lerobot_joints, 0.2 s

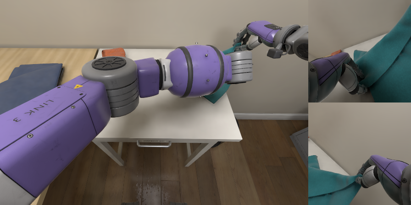R joints 98 71 -74 100 54 -26 31, 632 -309 906, 41 11 -91, 87 23 42, 0, tips 17 45 123, 20 62 126, 4 58 125, -13 54 122. L joints 102 -16 -90 62 32 -102 111, 546 -142 798, 8 5 -100, -82 -57 -10, 21, tips 14 -13 125, 21 -49 125, 4 -48 126, -13 -50 122. Torso joints 349. Base. Head 0 56. Camera 178 0 1216, 56 0 -83, 0 -100 0
{"right_j1.pos": 97.9, "right_j2.pos": 71.2, "right_j3.pos": -73.7, "right_j4.pos": 99.9, "right_j5.pos": 54.3, "right_j6.pos": -25.9, "right_j7.pos": 31.0, "right_grip.pos": 0, "right_thumb_x.pos": 17.3, "right_thumb_y.pos": 44.7, "right_thumb_z.pos": 122.8, "right_index_x.pos": 19.6, "right_index_y.pos": 62.5, "right_index_z.pos": 125.9, "right_middle_x.pos": 4.4, "right_middle_y.pos": 57.5, "right_middle_z.pos": 124.9, "right_ring_x.pos": -12.7, "right_ring_y.pos": 53.8, "right_ring_z.pos": 121.8, "left_j1.pos": 102.3, "left_j2.pos": -16.3, "left_j3.pos": -90.5, "left_j4.pos": 61.6, "left_j5.pos": 31.5, "left_j6.pos": -101.9, "left_j7.pos": 110.8, "left_grip.pos": 22, "left_thumb_x.pos": 13.9, "left_thumb_y.pos": -12.9, "left_thumb_z.pos": 124.7, "left_index_x.pos": 21.2, "left_index_y.pos": -49.1, "left_index_z.pos": 125.3, "left_middle_x.pos": 4.1, "left_middle_y.pos": -48.4, "left_middle_z.pos": 126.0, "left_ring_x.pos": -12.7, "left_ring_y.pos": -50.3, "left_ring_z.pos": 121.9, "t1.pos": 348.6, "forward.pos": 0.0, "left.pos": 0.0, "turn_left.pos": 0.0, "pan.pos": 0.0, "tilt.pos": 56.1}

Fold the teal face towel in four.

{"right_j1.pos": 98.0, "right_j2.pos": 71.1, "right_j3.pos": -73.7, "right_j4.pos": 99.8, "right_j5.pos": 54.5, "right_j6.pos": -26.0, "right_j7.pos": 30.9, "right_grip.pos": 0, "right_thumb_x.pos": 19.3, "right_thumb_y.pos": 73.1, "right_thumb_z.pos": 107.0, "right_index_x.pos": 19.8, "right_index_y.pos": 40.3, "right_index_z.pos": 116.8, "right_middle_x.pos": 4.8, "right_middle_y.pos": 47.4, "right_middle_z.pos": 120.1, "right_ring_x.pos": -12.6, "right_ring_y.pos": 54.4, "right_ring_z.pos": 121.8, "left_j1.pos": 101.9, "left_j2.pos": -16.3, "left_j3.pos": -91.1, "left_j4.pos": 60.9, "left_j5.pos": 31.2, "left_j6.pos": -101.4, "left_j7.pos": 110.8, "left_grip.pos": 0, "left_thumb_x.pos": 16.9, "left_thumb_y.pos": -48.9, "left_thumb_z.pos": 116.7, "left_index_x.pos": 19.2, "left_index_y.pos": -34.1, "left_index_z.pos": 118.3, "left_middle_x.pos": 5.0, "left_middle_y.pos": -41.4, "left_middle_z.pos": 121.0, "left_ring_x.pos": -12.6, "left_ring_y.pos": -46.8, "left_ring_z.pos": 121.8, "t1.pos": 348.4, "forward.pos": 0.0, "left.pos": 0.0, "turn_left.pos": 0.0, "pan.pos": -0.1, "tilt.pos": 56.2}
